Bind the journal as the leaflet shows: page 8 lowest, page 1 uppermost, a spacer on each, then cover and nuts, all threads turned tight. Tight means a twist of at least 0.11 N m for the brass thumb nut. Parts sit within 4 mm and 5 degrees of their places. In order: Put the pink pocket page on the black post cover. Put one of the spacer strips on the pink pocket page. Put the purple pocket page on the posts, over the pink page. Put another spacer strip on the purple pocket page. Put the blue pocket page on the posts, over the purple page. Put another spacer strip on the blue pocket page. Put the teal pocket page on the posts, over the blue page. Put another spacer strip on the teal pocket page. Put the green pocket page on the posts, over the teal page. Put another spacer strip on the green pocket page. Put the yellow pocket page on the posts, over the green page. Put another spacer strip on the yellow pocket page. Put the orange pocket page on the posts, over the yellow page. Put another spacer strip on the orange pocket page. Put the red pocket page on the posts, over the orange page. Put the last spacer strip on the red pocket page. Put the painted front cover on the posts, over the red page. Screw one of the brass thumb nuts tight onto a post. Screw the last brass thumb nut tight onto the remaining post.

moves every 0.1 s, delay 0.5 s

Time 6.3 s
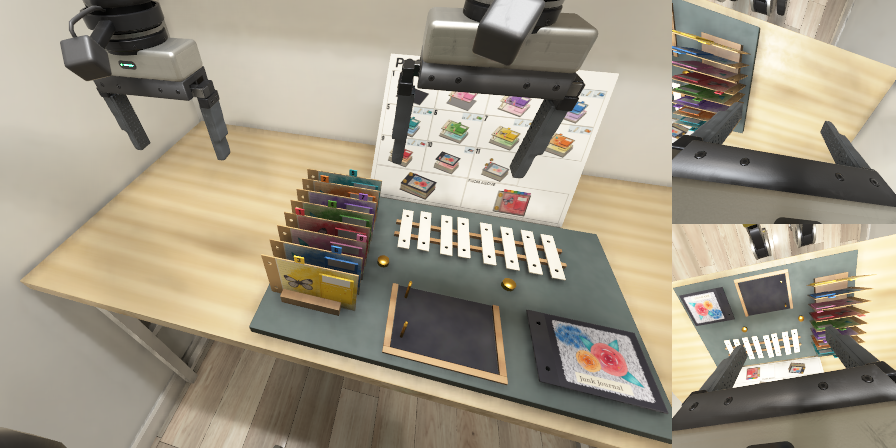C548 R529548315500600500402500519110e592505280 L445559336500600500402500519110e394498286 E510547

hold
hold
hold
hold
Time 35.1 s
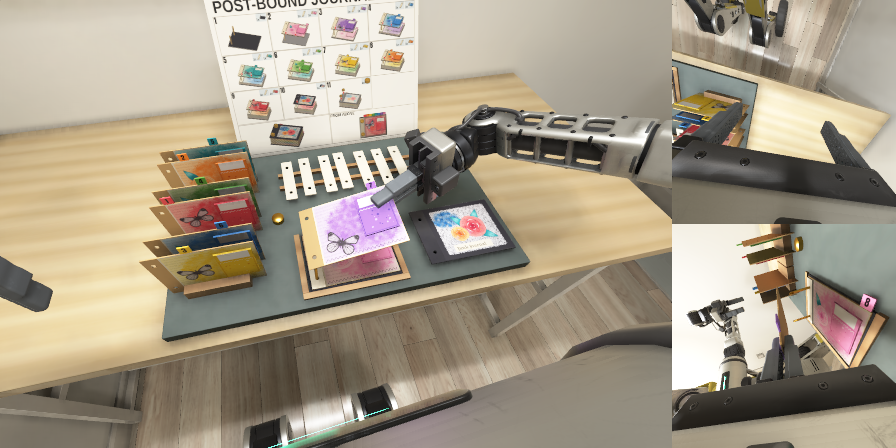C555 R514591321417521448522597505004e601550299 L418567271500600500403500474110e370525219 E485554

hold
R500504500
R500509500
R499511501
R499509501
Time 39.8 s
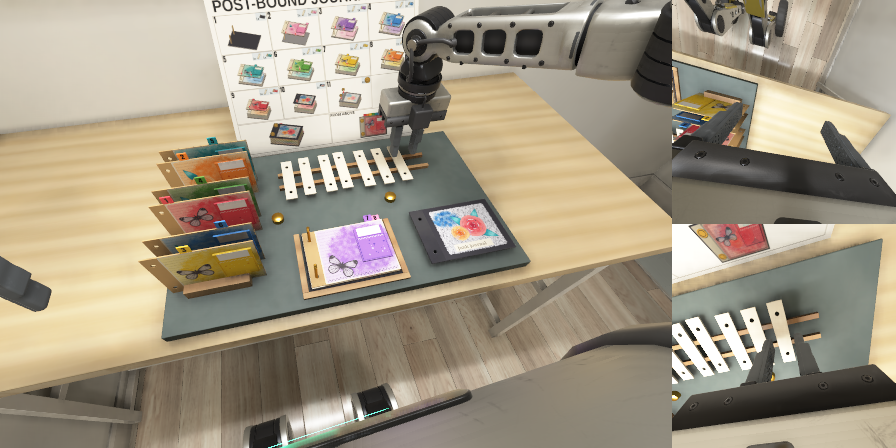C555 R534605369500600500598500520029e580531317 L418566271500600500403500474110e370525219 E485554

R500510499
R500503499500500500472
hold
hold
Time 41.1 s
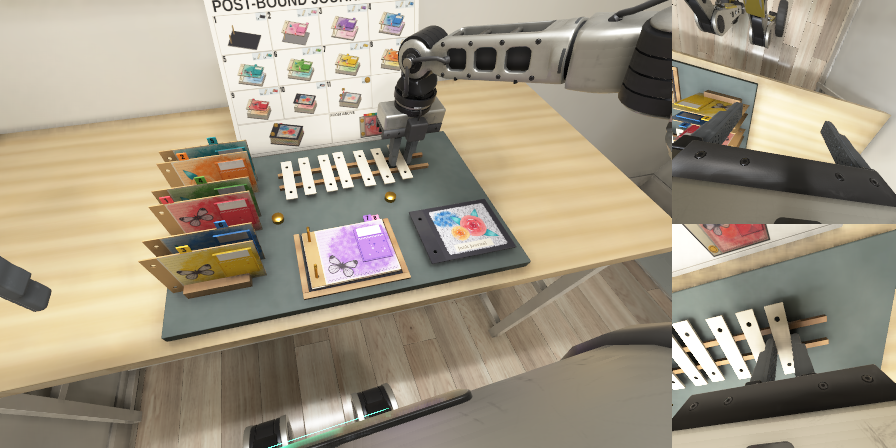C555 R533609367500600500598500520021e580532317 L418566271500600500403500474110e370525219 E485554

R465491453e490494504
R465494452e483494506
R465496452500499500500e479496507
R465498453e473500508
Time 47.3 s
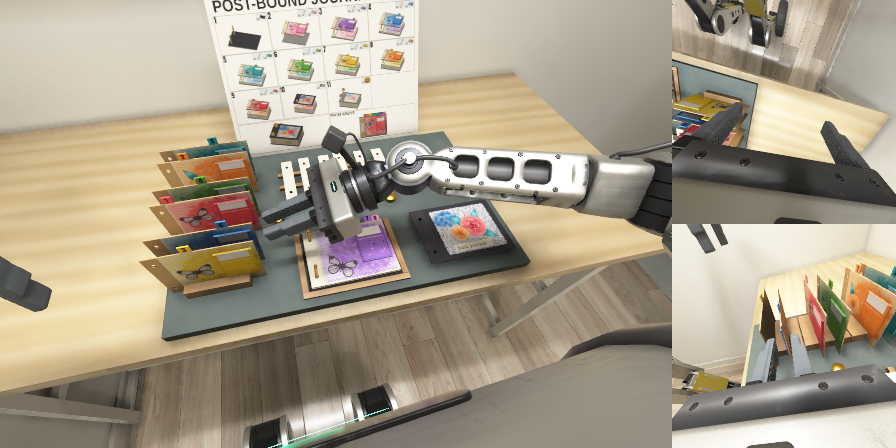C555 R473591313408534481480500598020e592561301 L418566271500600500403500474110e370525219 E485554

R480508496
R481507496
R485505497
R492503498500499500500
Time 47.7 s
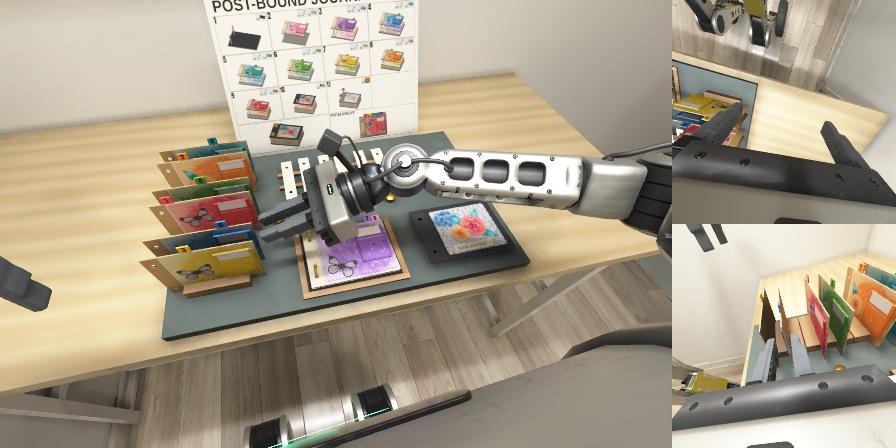C555 R471592312408534481480500598020e590562302 L418566271500600500403500474110e370525219 E485554

R497501499500499500480
R500500500500500500500
R500500500
hold
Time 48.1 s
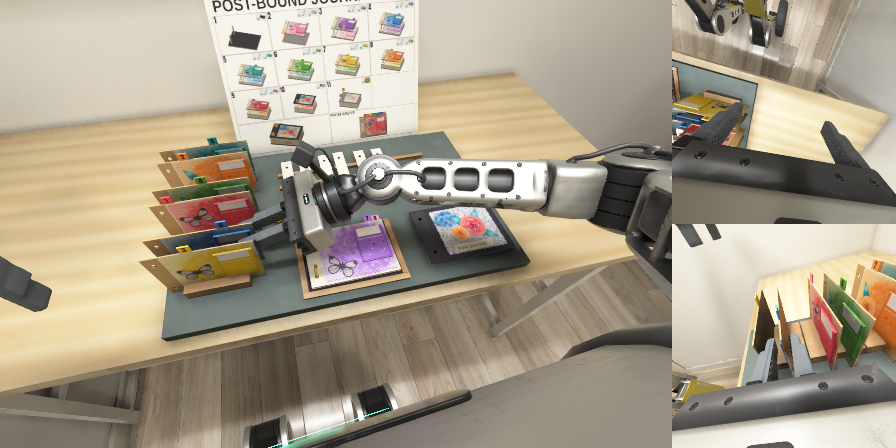C555 R463595310408534481480500598020e583564305 L418566271500600500403500474110e370525219 E485554

R501499500
R508490501
R517480503
R530473506
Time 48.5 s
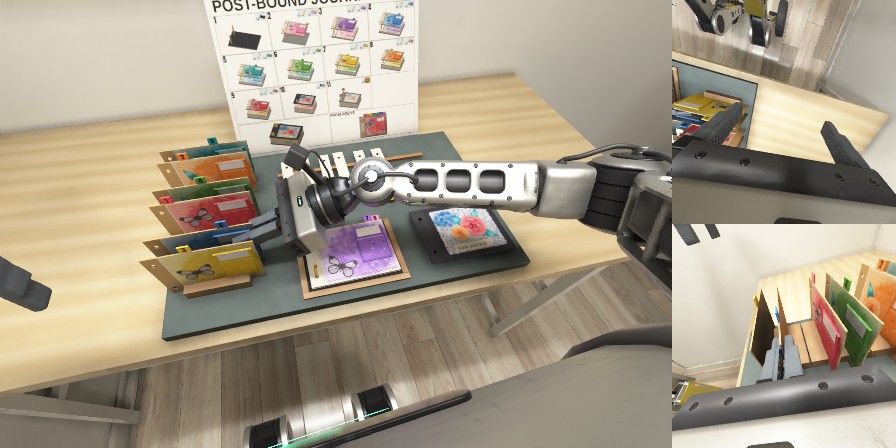C555 R462596310408534480479500598004e582565305 L418566271500600500403500474110e370525219 E485554

R542471509
R550475511e541479480
R554482511
R554489512497500500500
R550495511493500498500
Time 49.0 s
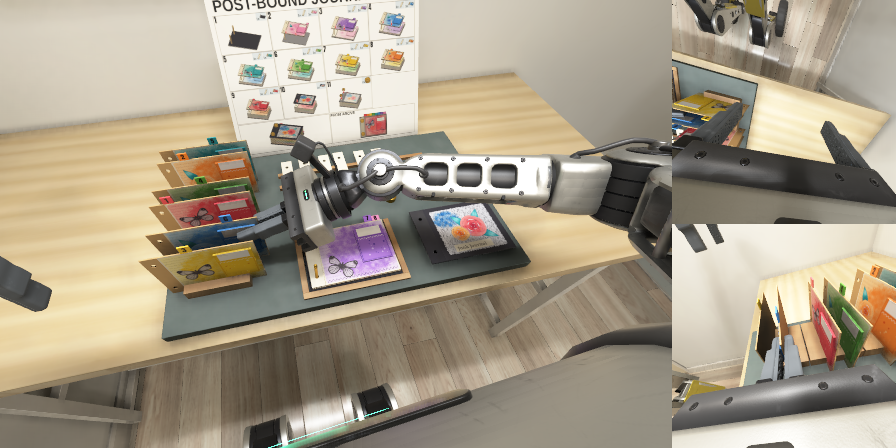C555 R467590311408534480479500598004e589560304 L418566271500600500403500474110e370525219 E485554

R539498508484502495500
R528500505474503491500
R520501504468504489500
R516502504465504488500
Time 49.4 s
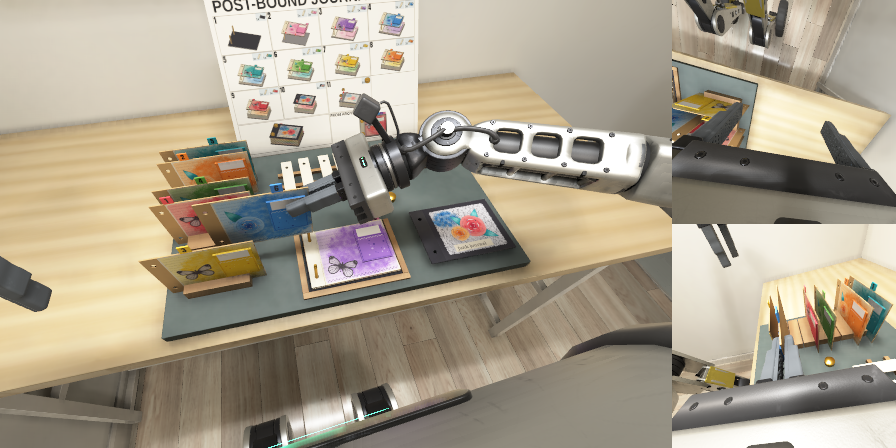C555 R489581316408535481479500598004e606552294 L418566271500600500403500474110e370525219 E485554

R514503503464504488500
R513505503464504488500
R511507503464505488500e493499509
R509509503464505488500
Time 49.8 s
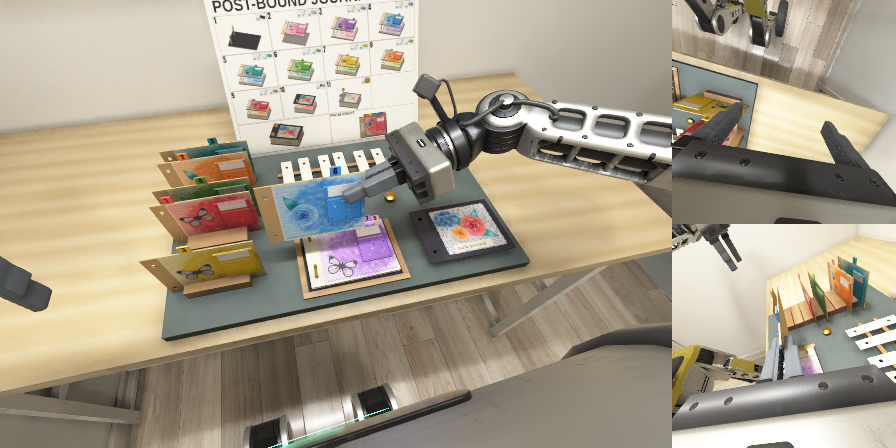C555 R505580319411536473484530594004e610547290 L418566271500600500403500474110e370525219 E485554

R508511502465504488500
R506514501466504488500
R504518501472503490500
R503520501479502493500
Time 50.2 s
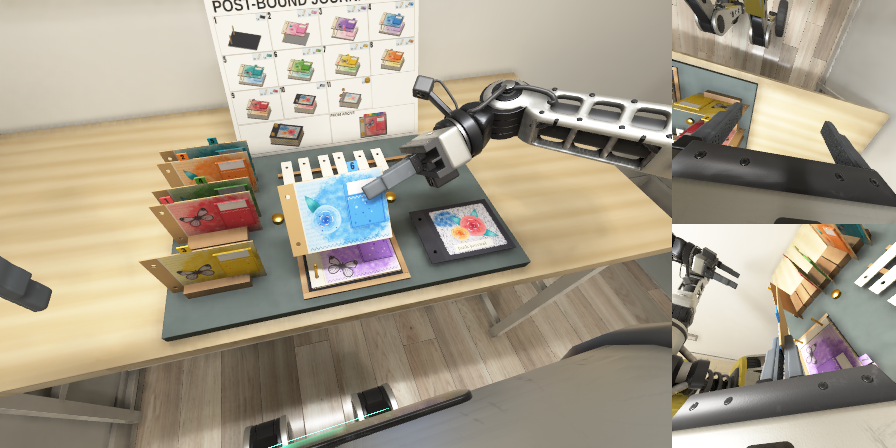C555 R511581320415533459499576565004e608547293 L418566271500600500403500474110e370525219 E485554

R501516500489501496500
R500510500
hold
R500501500
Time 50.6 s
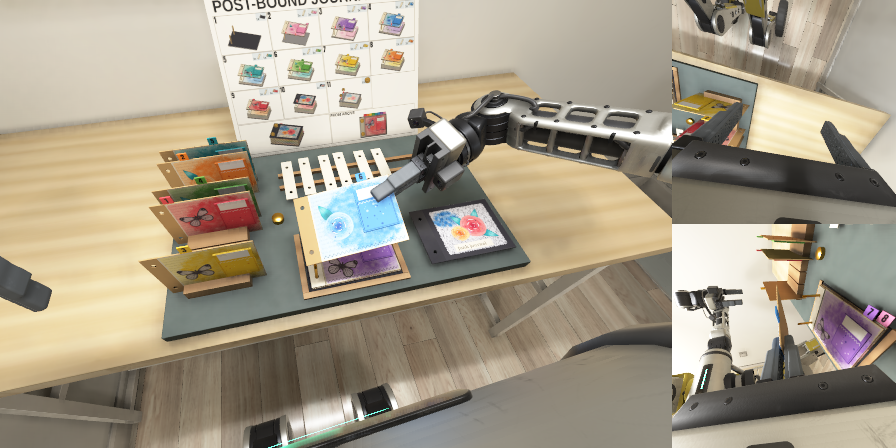C555 R514586321417524450517597519004e603550297 L418566271500600500403500474110e370525219 E485554

hold
hold
hold
R500505500
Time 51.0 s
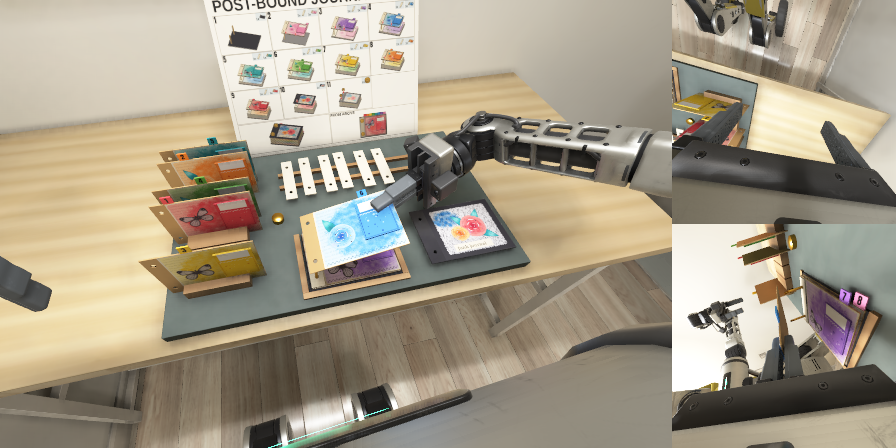C555 R514592321418521448522597505004e601553298 L418566271500600500403500474110e370525219 E485554

R500509500
R499510501
R498509501
R500506499
R503503498
R502502499
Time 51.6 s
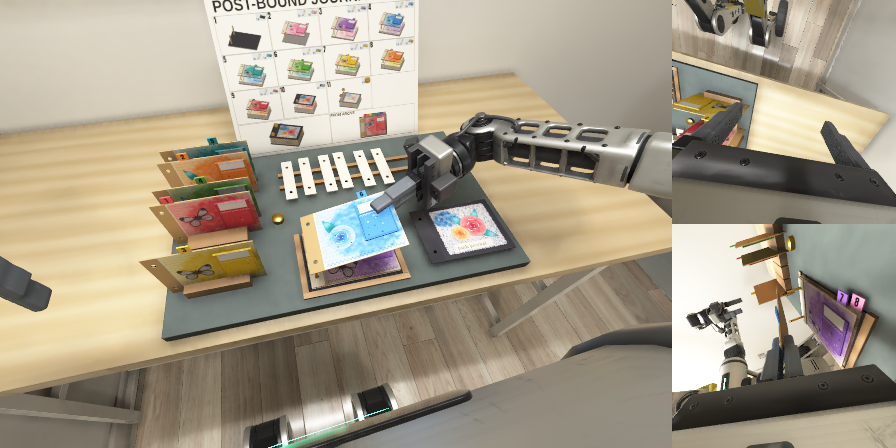C555 R515594321417521448522597505004e601553298 L418566271500600500403500474110e370525219 E485554

R500503501
R500503501
hold
hold
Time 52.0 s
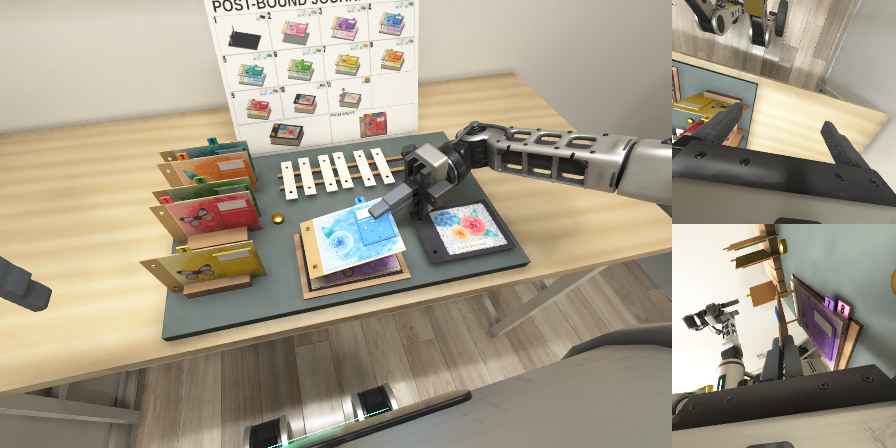C555 R514597321418521448522597505004e600555298 L418566271500600500403500474110e370525219 E485554

hold
R500507499500500497500
R500513498501500495500
R501511498501500496500
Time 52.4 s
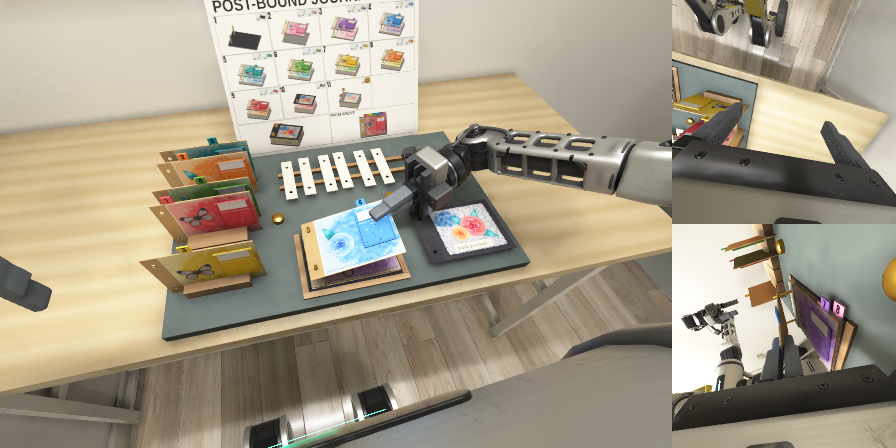C555 R514598321417521448522598505004e600555298 L418566271500600500403500474110e370525219 E485554

R501505499500500498540
R501501499500500499540
R501500500500500500524
hold
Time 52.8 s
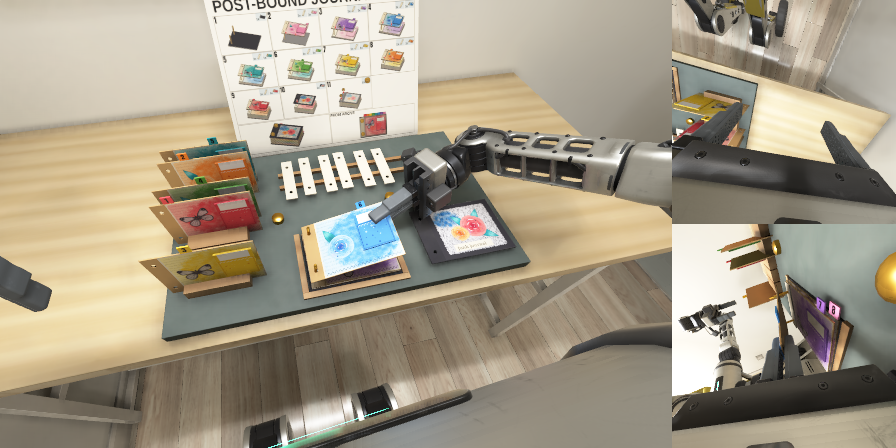C555 R514601321418524448525597506004e599555298 L418566271500600500403500474110e370525219 E485554

R501500501
R506498503
R513497507501500499500
R520496513502500497500
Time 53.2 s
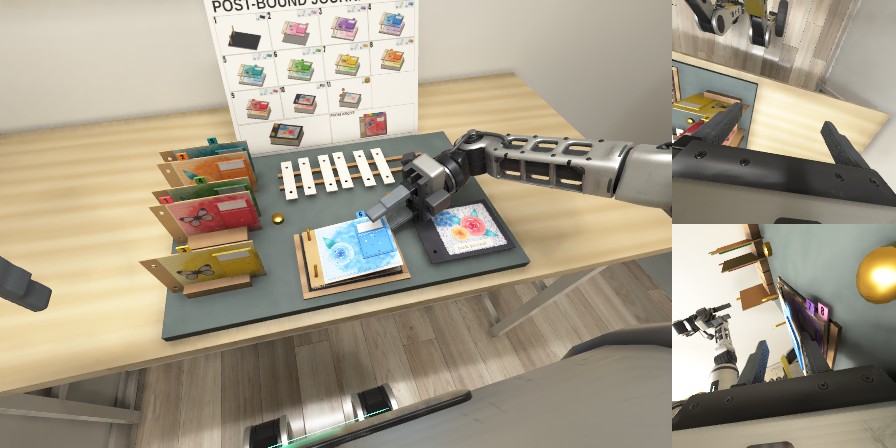C555 R515602320418525449526596506045e600555298 L418566271500600500403500474110e370525219 E485554

R523495518503501493483
R518493523507503484500
R510492527511505475500
R503493534515506469500
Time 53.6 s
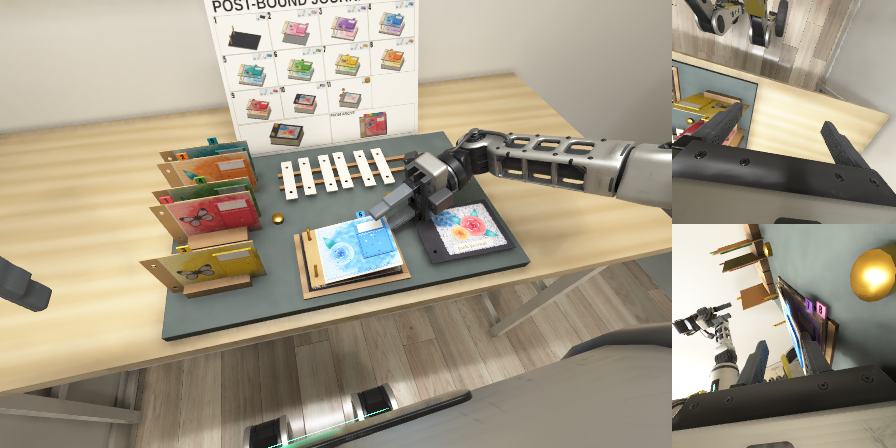C555 R517601322418526448527596506045e600555298 L418566271500600500403500474110e370525219 E485554

R500495541516506467500e489471518
R498497545516507466500
R498500547516507466500
R498505545516507466500
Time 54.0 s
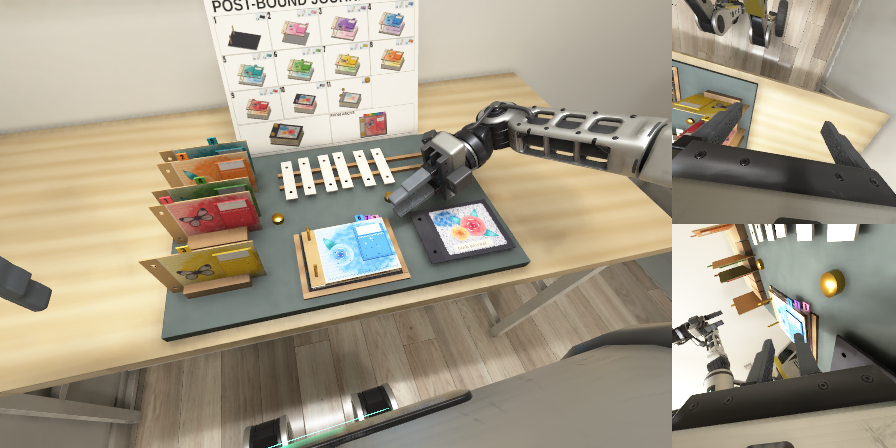C555 R525598331425548455548587514028e603547299 L418566271500600500403500474110e370525219 E485554

R499509541516507467500
R500513534513506471500
R500517525510504478500
R500516514506502487500
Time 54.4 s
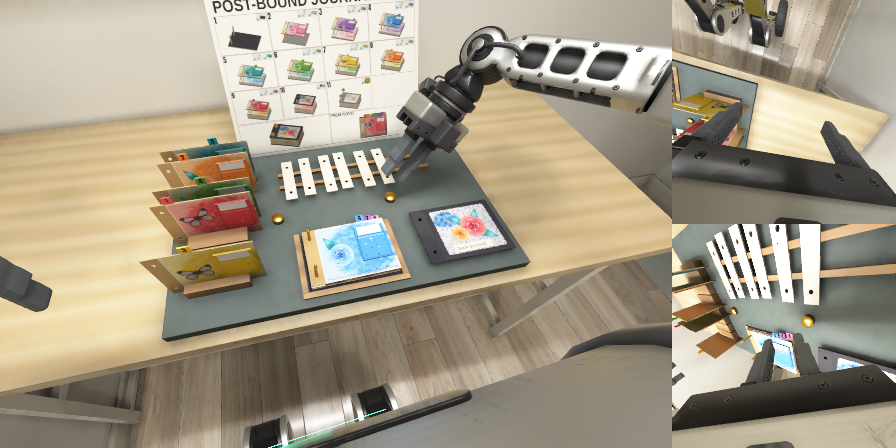C555 R525597350456587477584548523028e595536308 L418567271500600500403500474110e370525219 E485554

R500512506
R500507501
R500503499500500500500
hold
